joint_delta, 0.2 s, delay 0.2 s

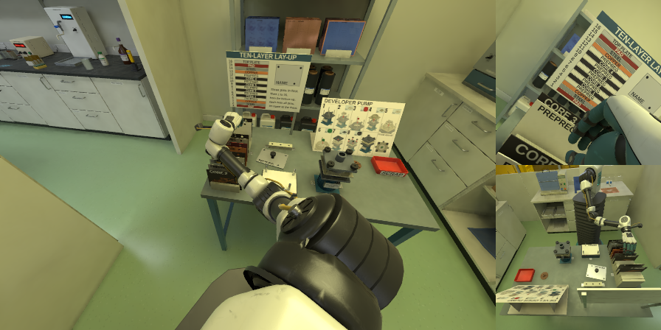R joints 25 29 75 -32 -64 64, 549 -587 219, 25 -46 -85, 39 -76 52, 7, tips 15 35 125, 21 58 125, 3 57 125, -12 59 122, -28 60 109. Torso joints 442. Base. Head -52 46. Camera 43 -69 706, 43 -54 -72, -78 -62 0

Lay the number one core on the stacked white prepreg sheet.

R510504490538499474501t500500500i500500500m500500500l500500500
